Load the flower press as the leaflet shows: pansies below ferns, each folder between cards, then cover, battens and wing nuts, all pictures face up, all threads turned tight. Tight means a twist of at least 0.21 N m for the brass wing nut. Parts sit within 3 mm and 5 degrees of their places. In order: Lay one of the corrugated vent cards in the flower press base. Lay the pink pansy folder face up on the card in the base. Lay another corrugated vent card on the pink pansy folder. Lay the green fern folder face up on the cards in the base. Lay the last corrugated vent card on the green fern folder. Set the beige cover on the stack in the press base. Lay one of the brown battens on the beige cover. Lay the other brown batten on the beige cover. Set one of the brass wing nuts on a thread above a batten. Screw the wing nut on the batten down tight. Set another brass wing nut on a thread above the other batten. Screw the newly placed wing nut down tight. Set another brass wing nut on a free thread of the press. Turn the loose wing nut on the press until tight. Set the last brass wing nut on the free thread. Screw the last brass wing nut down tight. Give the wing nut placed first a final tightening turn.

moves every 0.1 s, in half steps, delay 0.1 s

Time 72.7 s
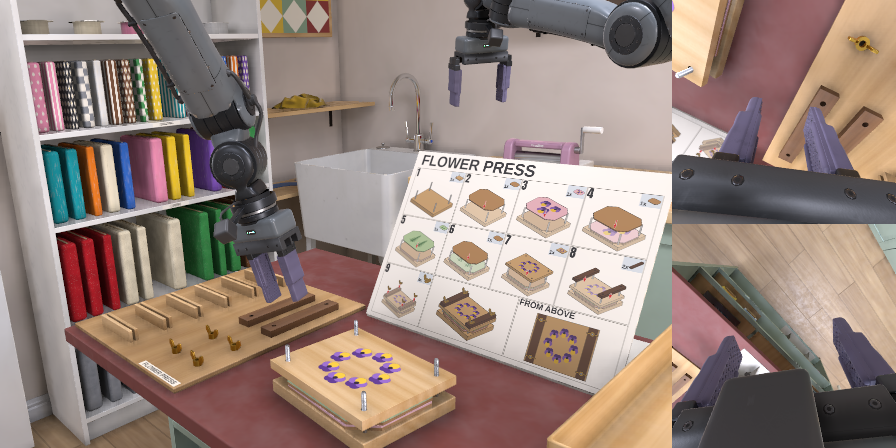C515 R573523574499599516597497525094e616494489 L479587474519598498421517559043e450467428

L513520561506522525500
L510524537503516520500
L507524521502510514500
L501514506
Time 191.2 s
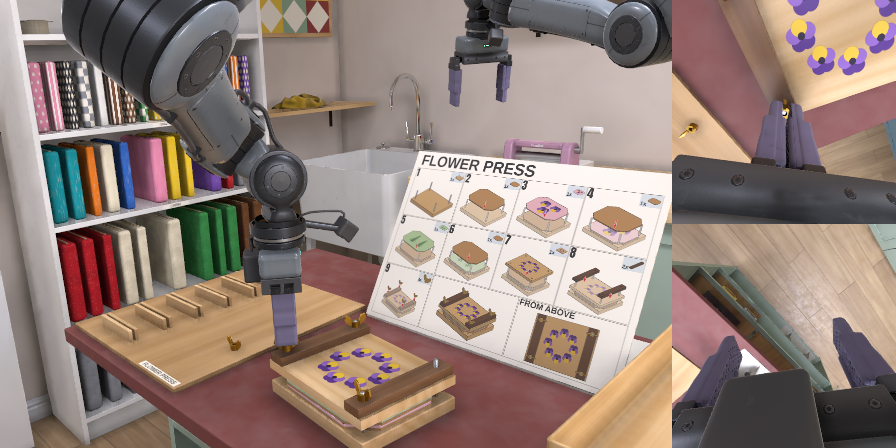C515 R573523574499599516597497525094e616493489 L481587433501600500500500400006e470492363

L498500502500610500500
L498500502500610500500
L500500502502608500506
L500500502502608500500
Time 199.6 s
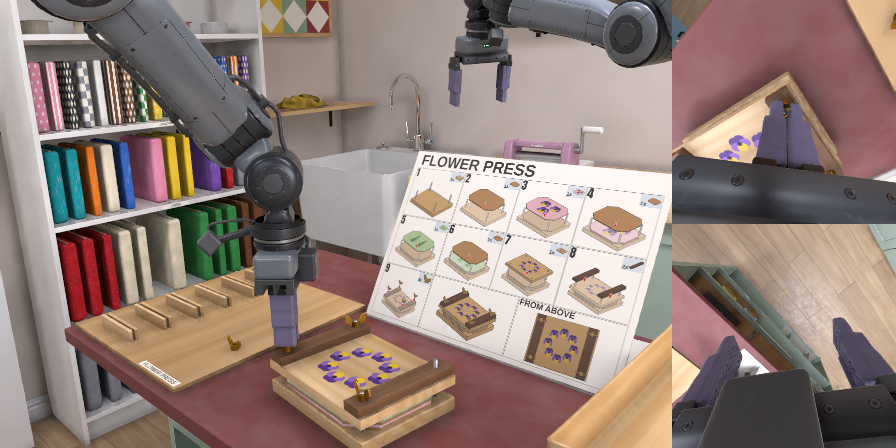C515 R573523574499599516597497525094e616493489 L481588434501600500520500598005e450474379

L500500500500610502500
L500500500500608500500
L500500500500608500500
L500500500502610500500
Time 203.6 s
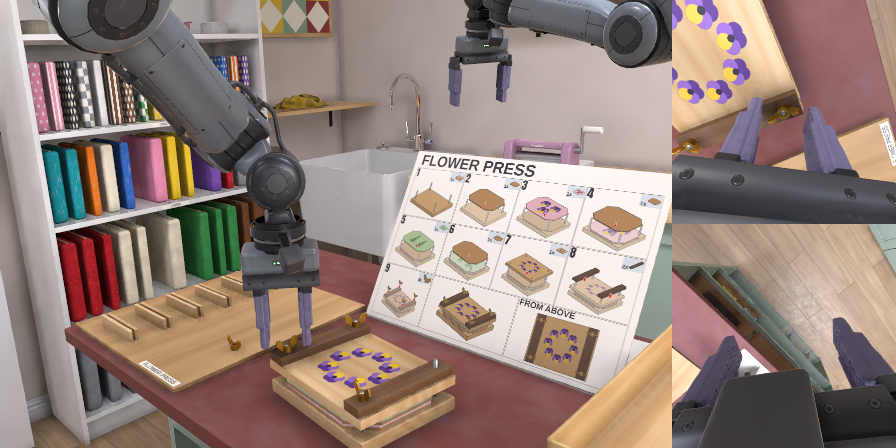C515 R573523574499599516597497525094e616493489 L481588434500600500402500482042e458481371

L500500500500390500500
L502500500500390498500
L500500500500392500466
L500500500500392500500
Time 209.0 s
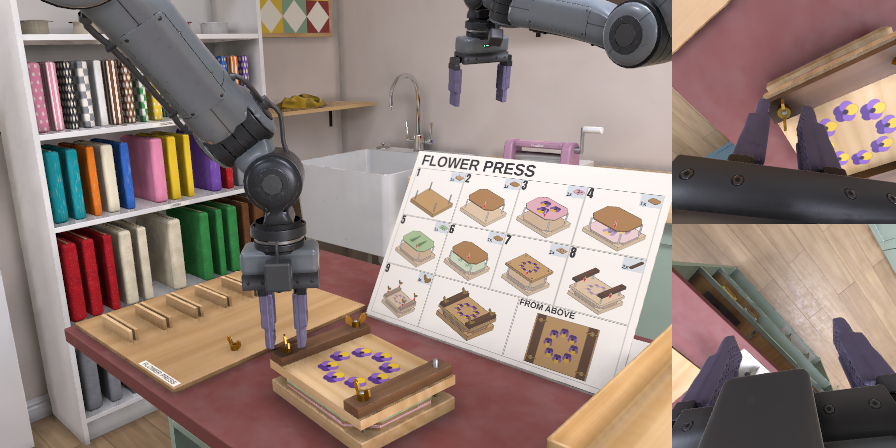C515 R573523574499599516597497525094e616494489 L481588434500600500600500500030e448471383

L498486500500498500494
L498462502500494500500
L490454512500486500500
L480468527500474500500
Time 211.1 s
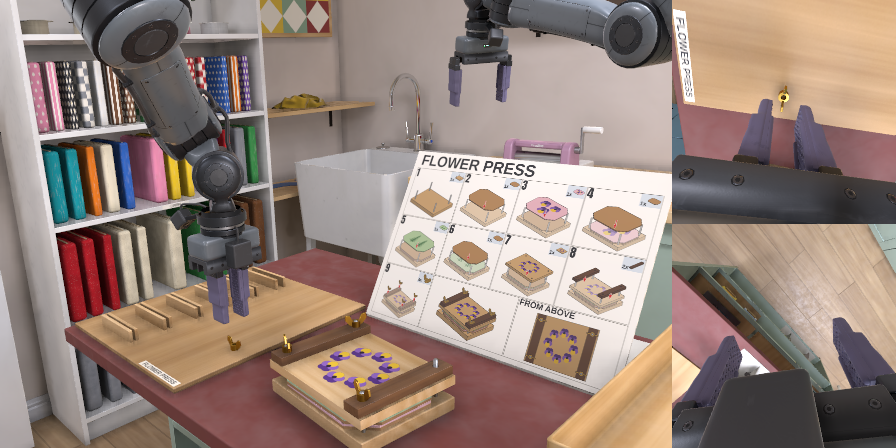C515 R573523574499599516597497525094e616494489 L458590462500600500571500570024e454484398

L502546500
L498536500
L498522500
hold
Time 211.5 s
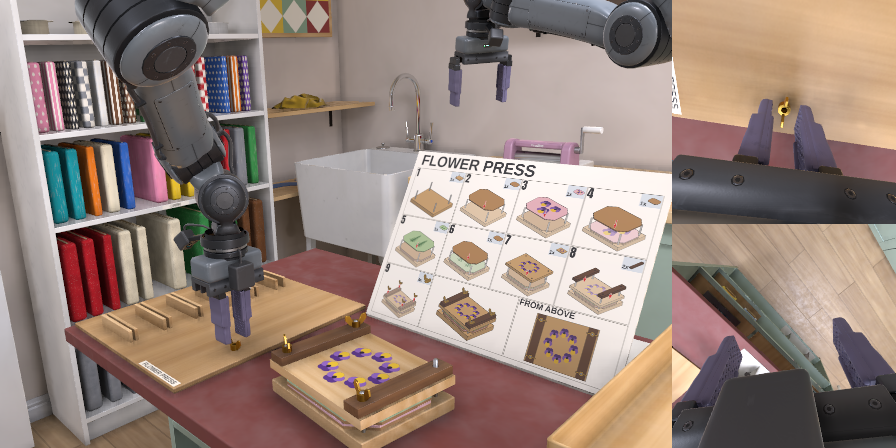C515 R573523574499599516597497525094e616494489 L458599462499600499571501570024e457489401

hold
L500500500500500500476
hold
hold
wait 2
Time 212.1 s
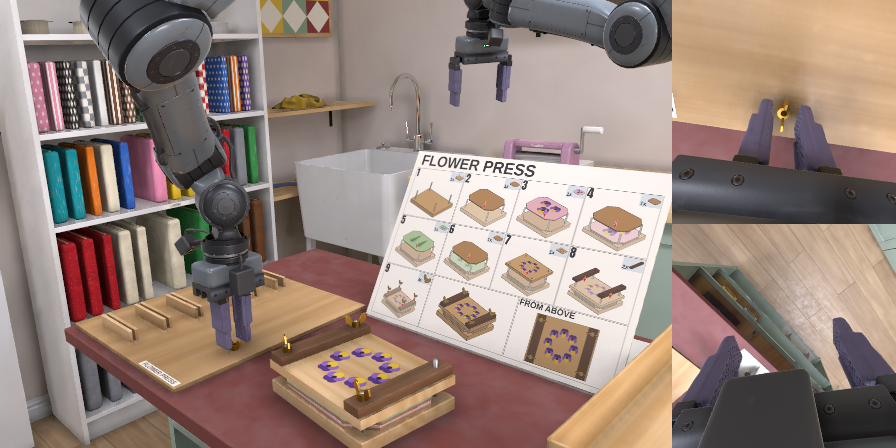C515 R573523574499599516597497525094e616494489 L458601462500600499571501570024e457489401

hold
hold
hold
L504472497502496500500
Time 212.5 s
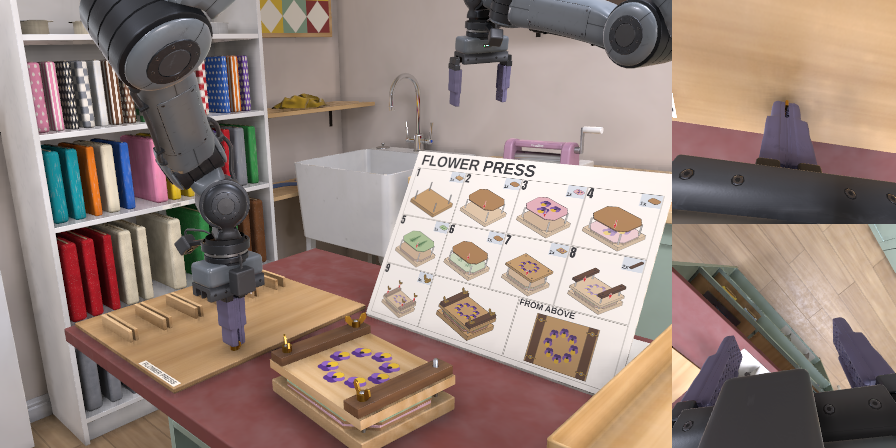C515 R573523574499599516597497525094e616494489 L458601462500600499571501570002e457489401

L511446494502492500500
L536444482502480500500
L568456469504468499500
L586466457504464497500
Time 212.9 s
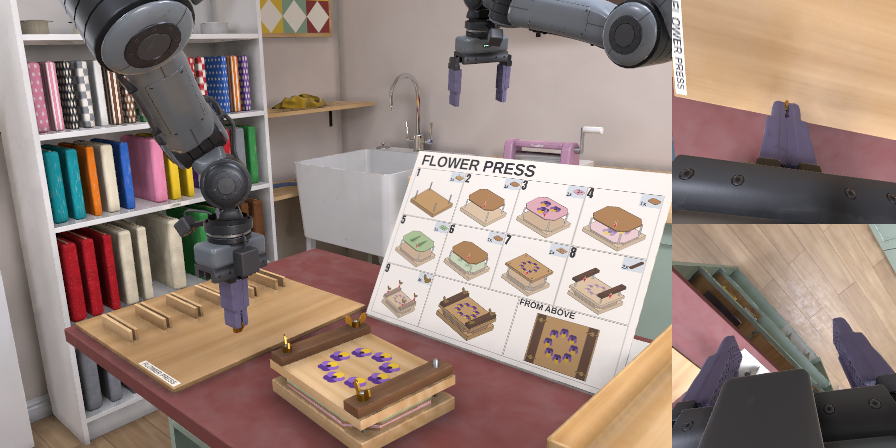C515 R572523574499599516597497525094e616494489 L461592461499600501565500576002e454485396

L590470452503464495500
L590474450503464495500
L589476446501462496500
L591476444501462496500
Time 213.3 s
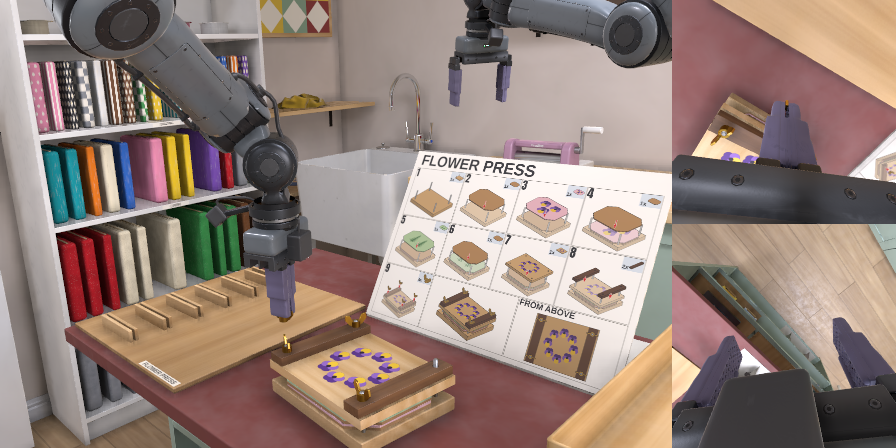C515 R573523574499599516597497525094e616494489 L481585450500600504542496591002e453481386

L589476444500464498500
L588478440498464498500
L588478440497464496500
L588480440497464496500
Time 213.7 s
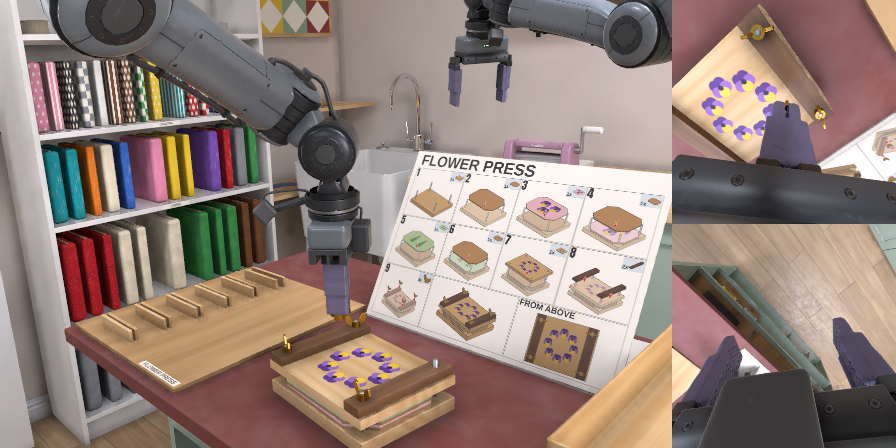C515 R573523574499599516597497525094e616494489 L501579438501600505515495599002e455482380

L588486442496464499500
L585494447494466501500e545550475
L574504454494470503500e551550474
L552514468496478503500e542536482
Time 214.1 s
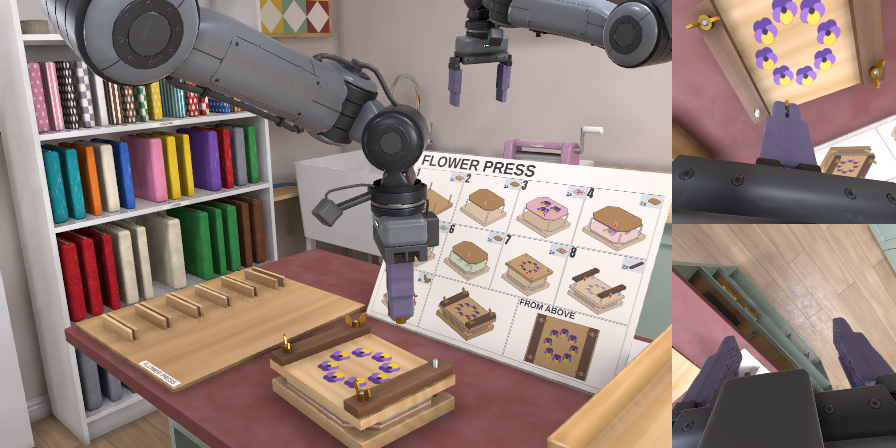C515 R573523574499599516597497525094e616494489 L520576425501600502487498599002e462489374

L530522481496486503500
L511516492498492500500
hold
L498500500500500500500
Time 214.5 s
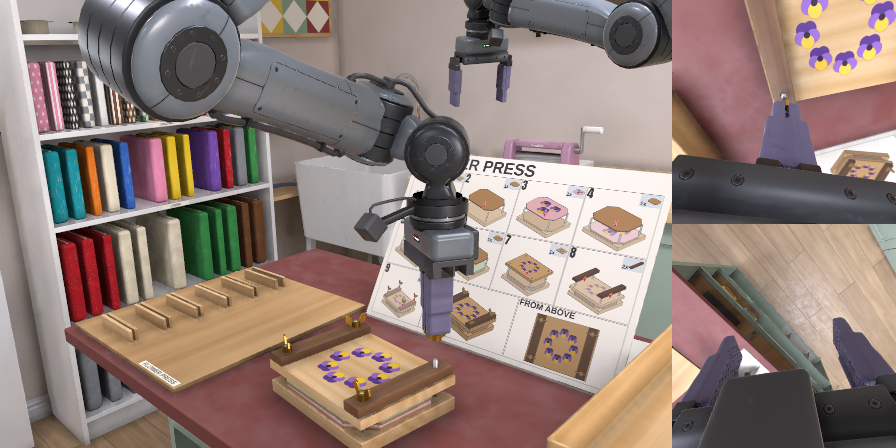C515 R573523574499599516597497525094e616494489 L528579420499600500475500597002e468494371

hold
hold
hold
L500504500
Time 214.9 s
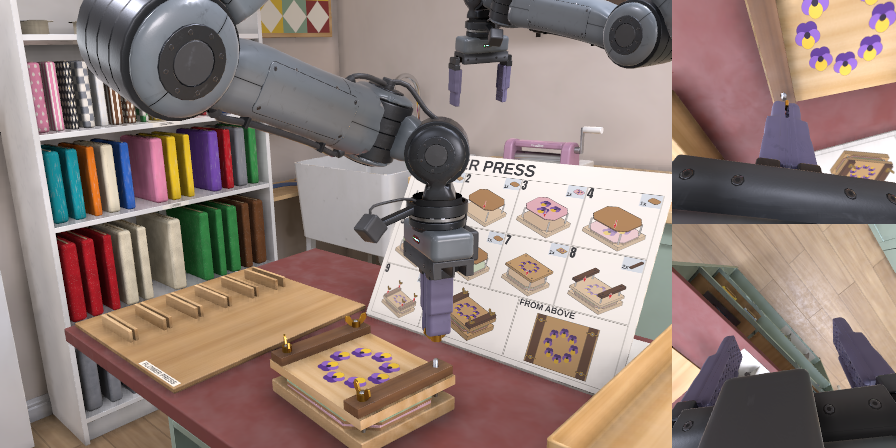C515 R573523574499599516597497525094e616494489 L528579420499600500475500597002e468494371

L500510500
L500512500
L500512500
L500510500
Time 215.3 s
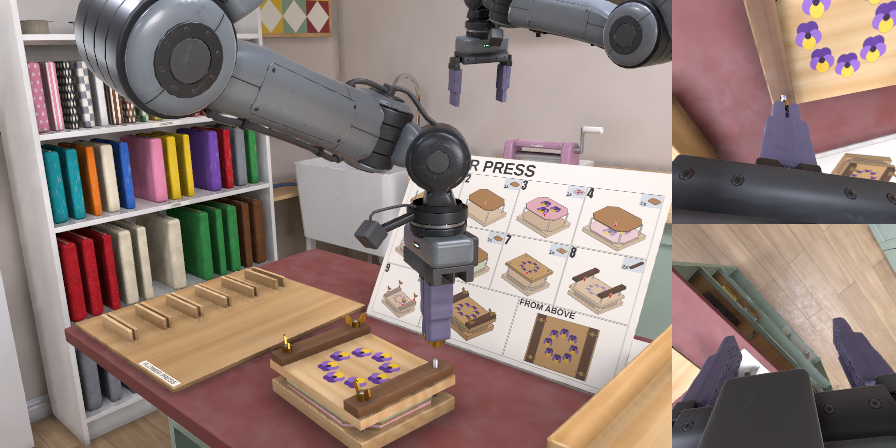C515 R573523574499599516597497525094e616494489 L528582420499600500475500597002e467494372

L500510500
L500512500
L498512498
L498510500
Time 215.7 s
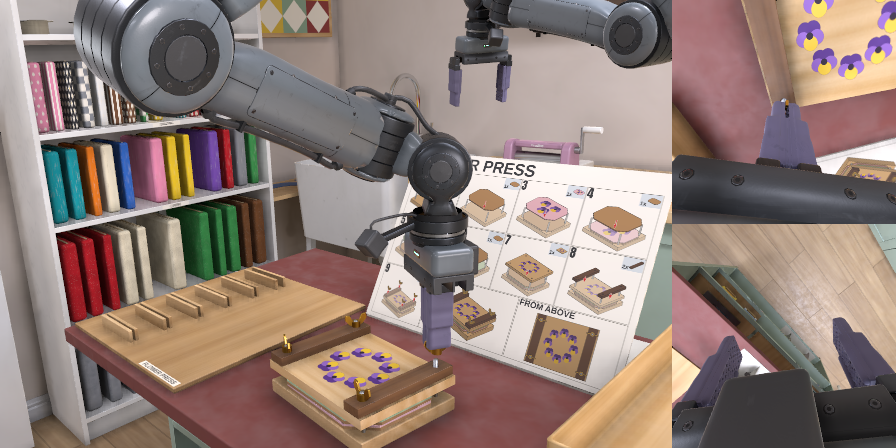C515 R573523574499599516597497525094e616494489 L528584420499600500475500597002e467494372

L500510500
L500510500
hold
hold
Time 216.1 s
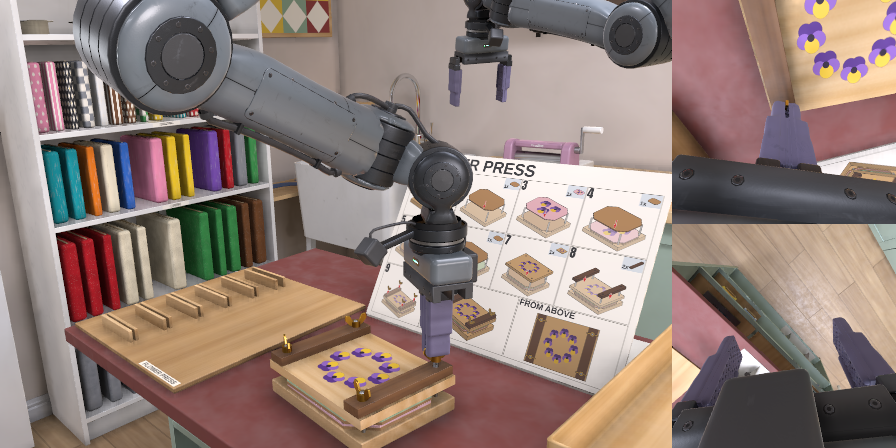C515 R573523574499599516597497525094e616494489 L528586420499600500475500597002e467493373

hold
L500500500500500500510
L500500500500500500506
hold
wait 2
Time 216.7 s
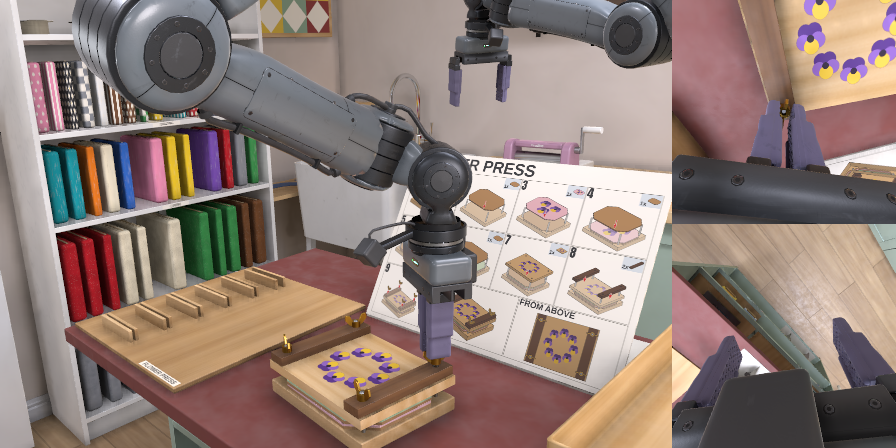C515 R573523574499599516597497525094e616494489 L528586420499600500475500597006e466493373

hold
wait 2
L502500500500546498500
L502502500500592498500
L500502500500606500500
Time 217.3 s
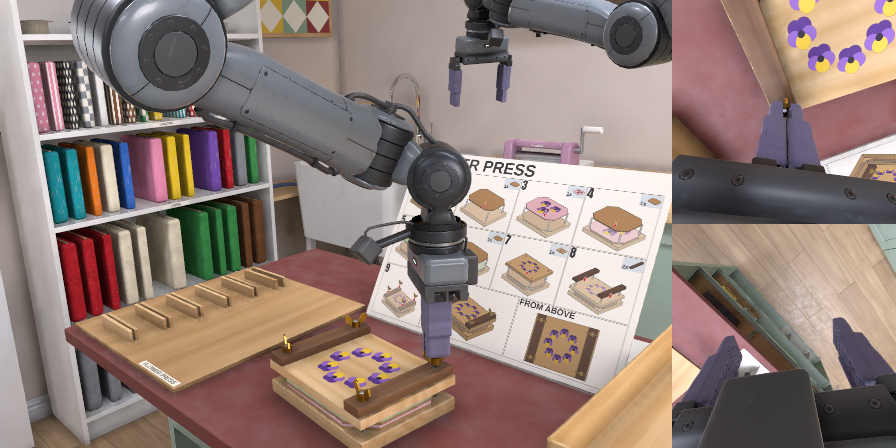C515 R573523574499599516597497525094e616494489 L528586420500600500499500600006e465493374

L500502500500606500500
L500502500500606500500
L500502500500606500500
L500502500500606500500
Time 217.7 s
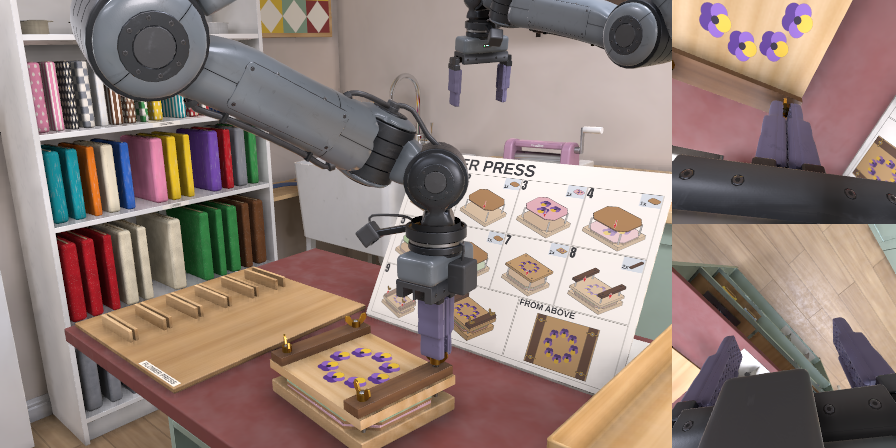C515 R573523574499599516597497525094e616494489 L528587420500600500572500569006e461491383

L500500500500606500500
L500500500500606500500
L500500500500608500500
L500500500500608500500
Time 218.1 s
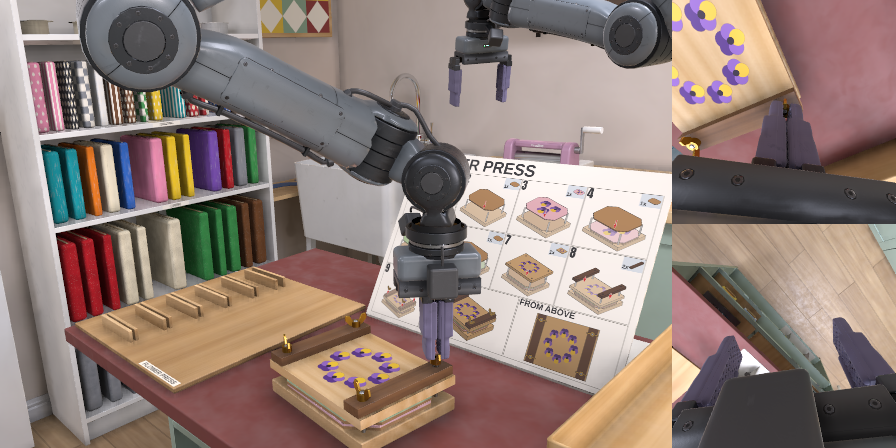C515 R573523574499599516597497525094e616494489 L528587420500600500600500495006e458489391

L502500500500606500500
L502500500500606500500
L502500500500608498500
L502500500500608498500
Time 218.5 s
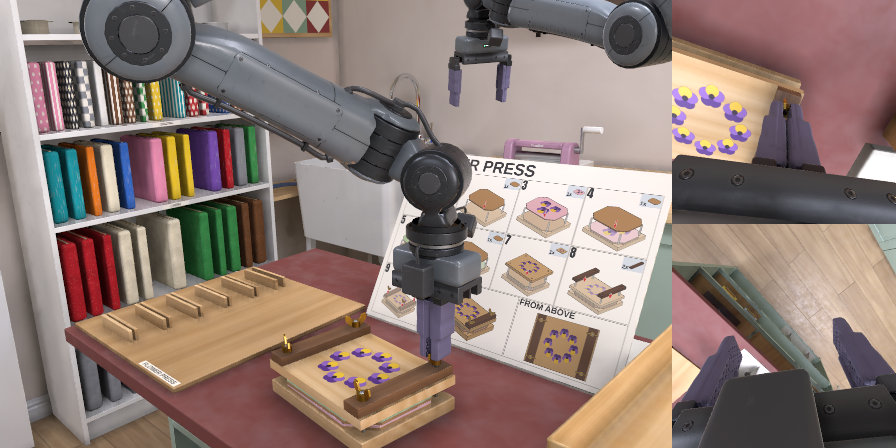C515 R573523574499599516597497525094e616494489 L528587420499600500564501423006e456488399

L502500500500598500536
L502500500500562500500
hold
hold
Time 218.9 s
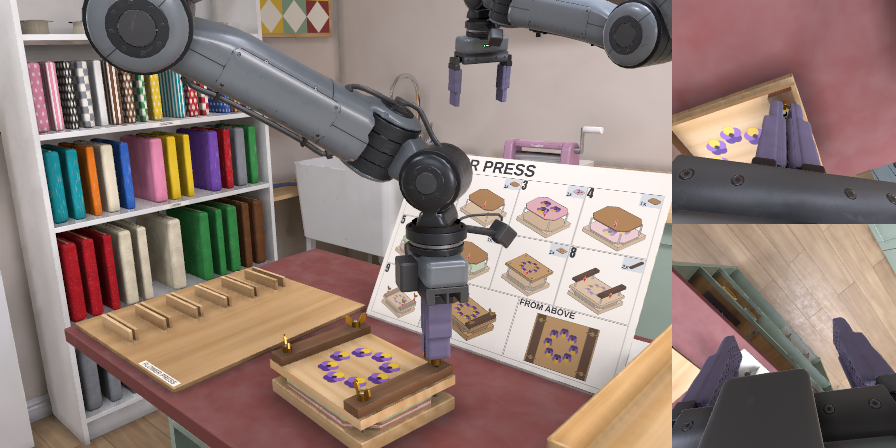C515 R573523574499599516597497525094e616494489 L528587420500600500511500401006e455486405

hold
hold
hold
hold
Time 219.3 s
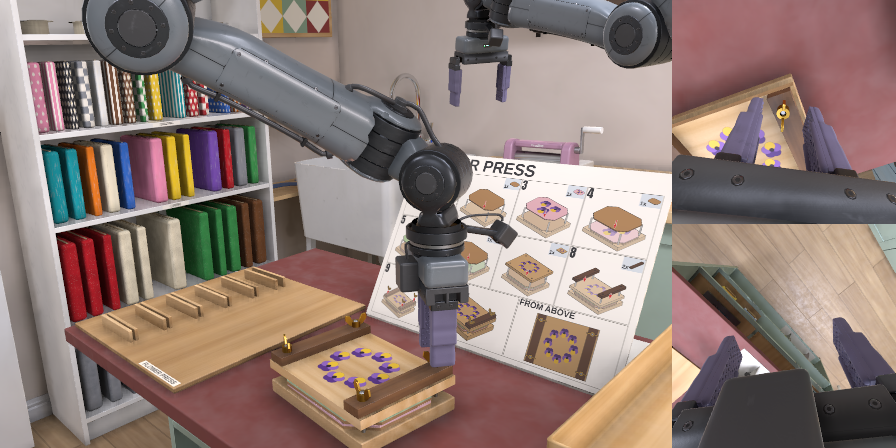C515 R573523574499599516597497525094e616494489 L528587420500600500511500401042e455486405

L500500500500492500500
L500500500500454500500
L500500500500412500500
L498500500500394500500
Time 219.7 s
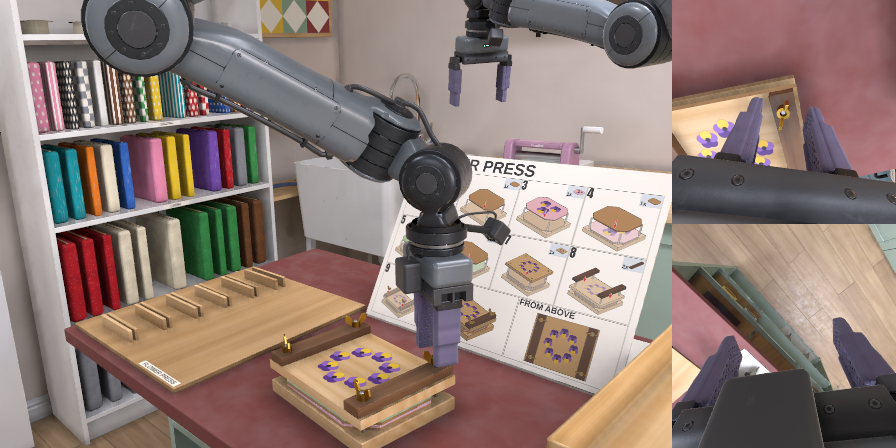C515 R573523574499599516597497525094e616494489 L528587420500600500535500406042e455486403

L500500500500392500500
L500500500500392500500
L500500500500392500500
L500500500500390500500
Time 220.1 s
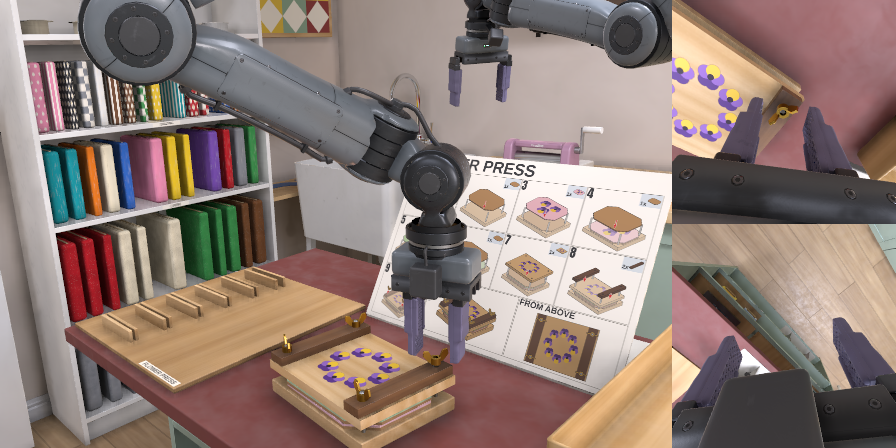C515 R573523574499599516597497525094e616494489 L528587420500600500593500463042e457488396

L500500500500390500500
L500500500500392500500
L500500502500392500500
L500500502500390500500
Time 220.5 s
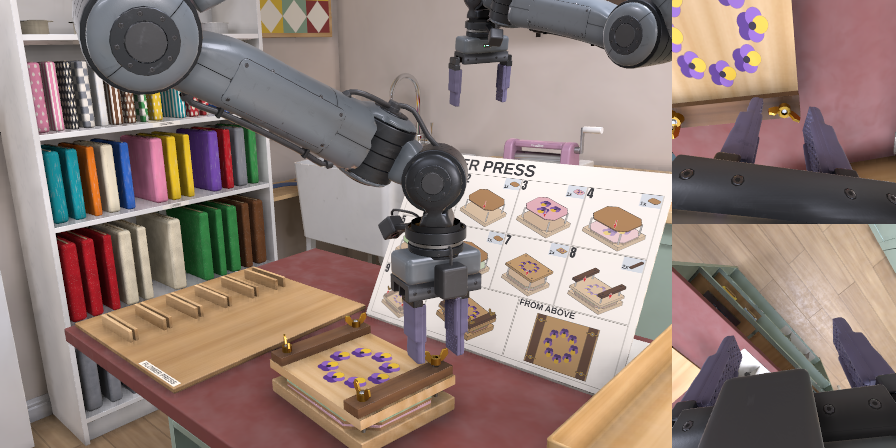C515 R573523574499599516597497525094e616494489 L528587420500600500590500544042e459490388

L502500500500392500500
L500500500500392500500
L500500500500392500500
L500500500500392500500
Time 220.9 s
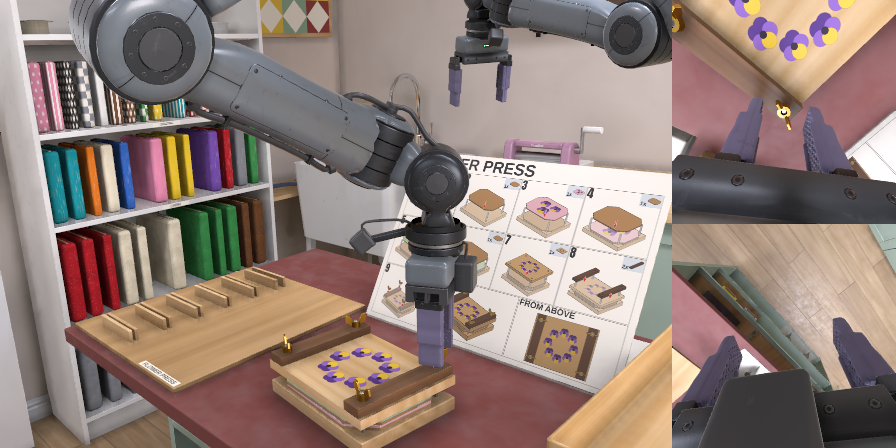C515 R573523574499599516597497525094e616494489 L528587420500600500527500596042e462492380

L502500500500390500500
L500500500500390502500
L500500500500392502500
L500500500500392500500
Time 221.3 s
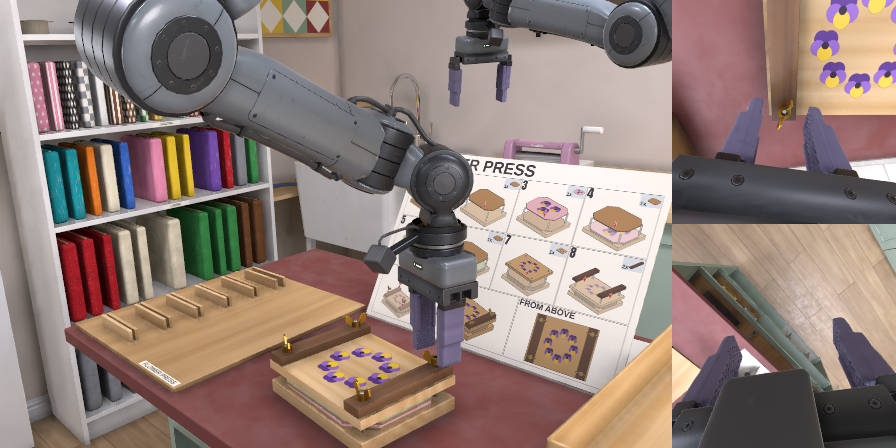C515 R573523574499599516597497525094e616494489 L528587420500600500446500584042e468494370

L500500500500392500500
L500500502500392500500
L500498502500392500500
L500498500500392500500
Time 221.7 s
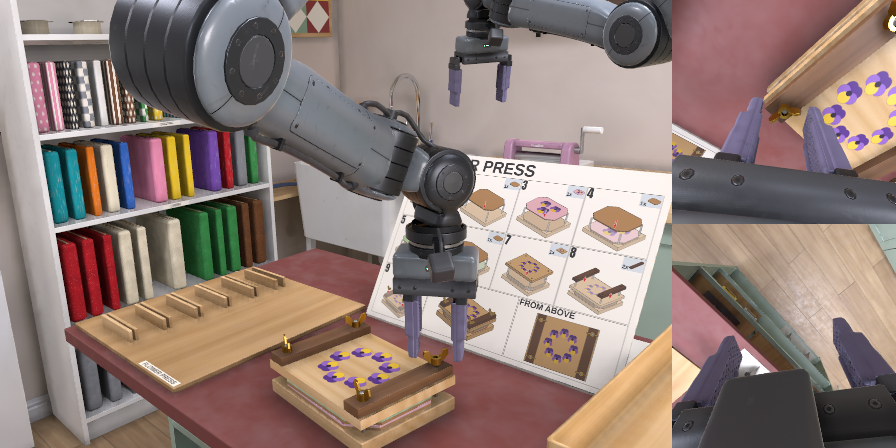C515 R573523574499599516597497525094e616494489 L528587420500600500401500517042e479496357

L500500500502392502500
L500500502502392502500
L498498502500392500466
L500500502500392500500
